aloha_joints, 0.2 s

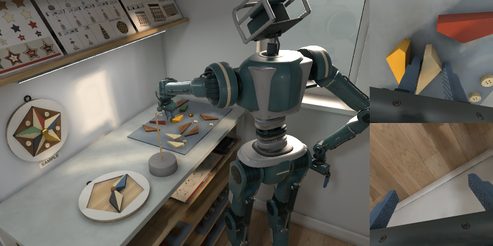R joints -44 38 -21 91 -163 36 -81, 39 -334 630, 0 2 -100, 95 33 1, 110. L joints 74 28 -102 38 107 -59 -50, 620 292 882, 11 -17 -98, 83 55 0, 33. Torso joints 506. Base. Camera -913 639 1700, 84 -24 -48, -31 -95 -8
[1.294, 0.493, -1.776, 0.671, 1.859, -1.036, -0.881, 0.30, -0.765, 0.664, -0.372, 1.587, -2.845, 0.637, -1.409, 1.00, 0.506, 0.000, 0.000, 0.000]

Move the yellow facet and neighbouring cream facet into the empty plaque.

[1.343, 0.515, -1.839, 0.721, 1.902, -1.033, -0.860, 0.39, -0.769, 0.665, -0.370, 1.592, -2.846, 0.638, -1.407, 1.00, 0.505, 0.000, 0.000, 0.000]
